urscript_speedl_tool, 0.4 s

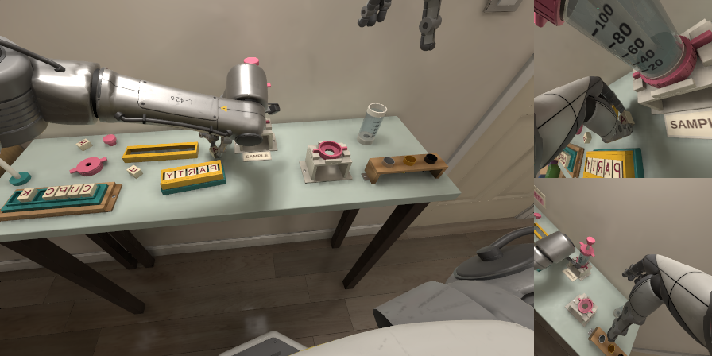R 192 111 404, 0 100 0, -35 0 94, 104, tips 9 -10 133, 25 112 135, 7 113 135, -11 113 131. L -138 418 478, -24 95 -17, 58 0 -81, 11, tips 15 -32 134, 17 -72 135, 7 -47 74, -11 -44 65. Base. Camera 448, 0 75 66, 100 0 0

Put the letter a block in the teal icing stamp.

speedl(in_tool([0.000, 0.000, 0.000, 0.00, 0.00, 0.00]), a=5) # right
rq_move(0) # right
set_thumb([0.000, 0.000, 0.000]) # right
set_index([0.000, 0.000, 0.000]) # right
set_middle([0.000, 0.000, 0.000]) # right
set_ring([0.000, 0.000, 0.000]) # right
speedl(in_tool([-0.012, 0.002, -0.042, 0.00, 0.00, 0.00]), a=5) # left
rq_move(255) # left
set_thumb([0.000, -0.002, -0.002]) # left
set_index([0.000, 0.000, 0.000]) # left
set_middle([0.000, 0.000, -0.012]) # left
set_ring([0.000, -0.005, -0.012]) # left
set_base([0.000, 0.000, 0.000])
